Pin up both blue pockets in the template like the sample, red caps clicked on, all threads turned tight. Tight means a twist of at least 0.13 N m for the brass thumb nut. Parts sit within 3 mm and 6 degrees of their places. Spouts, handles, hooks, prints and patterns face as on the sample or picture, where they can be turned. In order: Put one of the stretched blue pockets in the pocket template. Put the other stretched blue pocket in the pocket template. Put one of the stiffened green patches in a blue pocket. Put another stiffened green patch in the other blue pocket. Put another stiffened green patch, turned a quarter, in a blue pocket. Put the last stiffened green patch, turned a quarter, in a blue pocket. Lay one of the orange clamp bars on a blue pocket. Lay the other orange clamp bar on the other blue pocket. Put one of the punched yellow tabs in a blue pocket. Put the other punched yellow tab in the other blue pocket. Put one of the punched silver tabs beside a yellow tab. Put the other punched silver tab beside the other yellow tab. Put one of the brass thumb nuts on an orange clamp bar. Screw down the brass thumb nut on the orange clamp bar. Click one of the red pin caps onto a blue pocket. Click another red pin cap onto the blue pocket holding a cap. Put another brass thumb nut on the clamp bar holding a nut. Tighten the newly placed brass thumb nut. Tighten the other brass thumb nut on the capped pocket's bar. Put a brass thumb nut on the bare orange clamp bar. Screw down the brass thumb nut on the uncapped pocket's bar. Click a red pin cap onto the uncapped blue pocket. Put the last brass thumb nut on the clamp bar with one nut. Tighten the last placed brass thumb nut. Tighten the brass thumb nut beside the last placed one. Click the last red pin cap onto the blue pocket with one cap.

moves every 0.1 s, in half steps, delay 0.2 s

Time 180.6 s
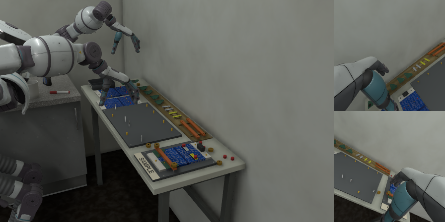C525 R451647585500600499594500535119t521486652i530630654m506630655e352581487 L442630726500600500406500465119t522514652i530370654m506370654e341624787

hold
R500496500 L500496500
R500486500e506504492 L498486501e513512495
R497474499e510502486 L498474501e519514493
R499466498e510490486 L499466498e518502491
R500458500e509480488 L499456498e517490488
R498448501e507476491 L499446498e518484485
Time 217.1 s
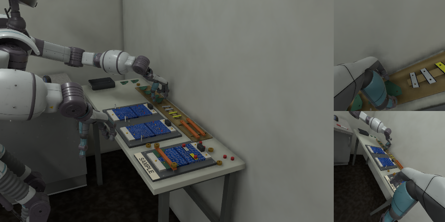C525 R440659513500600500548500588119t521486652i530630654m506630655e333576442 L492701724500600501420501440036t521481653i522403654m508446591e362647747

L490450472
L479454446501500502500e509484501
L471470425503500503500e515492495
L467488414504500505500e519504487
L465502406504500505500e522512479
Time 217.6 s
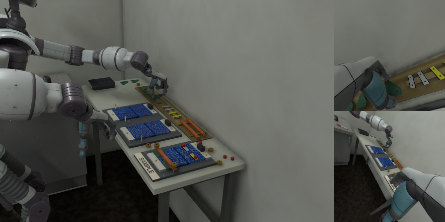C525 R440659513500600500548500588119t521486652i530630654m506630655e333576442 L489692718500600501420501440036t521481653i522403654m508446591e363645748

L467500406504500505500e526512476
L465502406504500505500e527514474
L465502406504500505500e528516471
L465500406503500503500e531514468
L465502406503500503500e534514465
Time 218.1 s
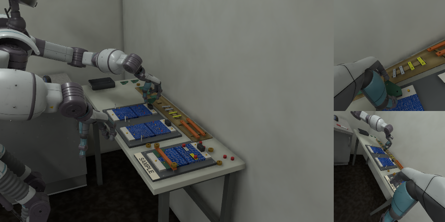C525 R440659513500600500548500588119t521486652i530630654m506630655e333576442 L480690694498600505420501440036t522481653i522403654m508446591e368647743

L465502408504500505500e537516461
L467500408e540516456
L465500408503500503500e539516454
L465498408504500505500e540514450
L465500408504500505500e542516445
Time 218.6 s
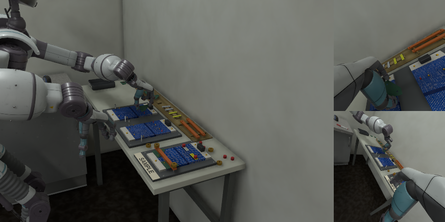C525 R440659513500600500548500588119t521486652i530630654m506630655e333576442 L471690669495600508420501440036t522481653i522403654m508446591e377652734

L468500409503500503500e541516443
L468502416503500503500e541506449
L472502427504502505500e545478461
L479516446e538466476
L487530464501500502500e525470487
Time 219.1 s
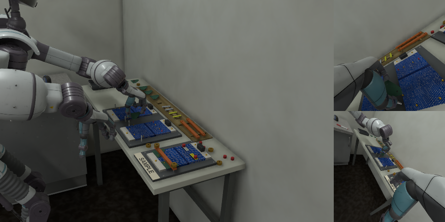C525 R440659513500600500548500588119t521486652i530630654m506630655e333576442 L462690644493599511420501440036t522481653i522403654m508446591e388655720

L494538483e516474498
L498534494e512474504
L498520501t500499500e506482504
L500506500
hold
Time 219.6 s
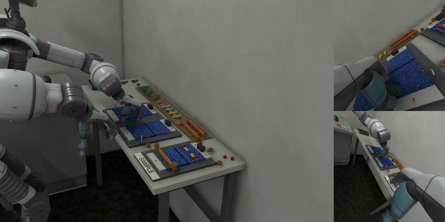C525 R440659513500600500548500588119t521486652i530630654m506630655e333576442 L459698636491599512420500440036t522481653i522403654m508446591e395647717

hold
L500500500
L498502501497500499500
L498504501
L500506500
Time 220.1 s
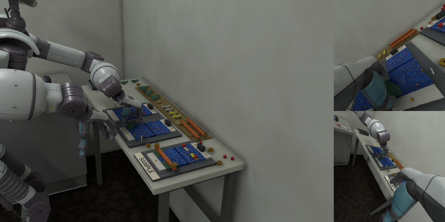C525 R440659513500600500548500588119t521486652i530630654m506630655e333576442 L459699636491599512420500440036t521481653i522403654m508446591e395646717

L500510500
L500512500
L500508500
hold
hold
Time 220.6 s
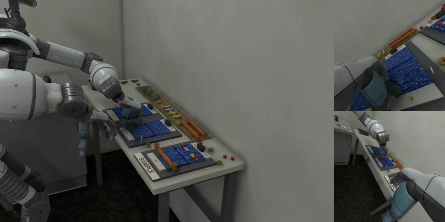C525 R440659513500600500548500588119t521486652i530630654m506630655e333576442 L459701636492599511420500440036t521481653i522403654m508446591e394648718

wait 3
Lt500501500i500498500m500500501
Lt500503500i500497500m500500502
hold
Lt500502500
L500496500
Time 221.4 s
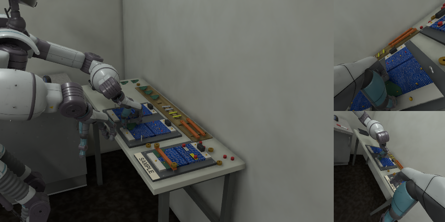C525 R440659513500600500548500588119t521486652i530630654m506630655e333576442 L459701636492599511420500440039t521483653i522401654m508446592e394648718

L500480500e512470504
L499464504e522440514
L504452528e514414533
L507452557t500501500i500499500e493422551
L512466581497498499500e468448566
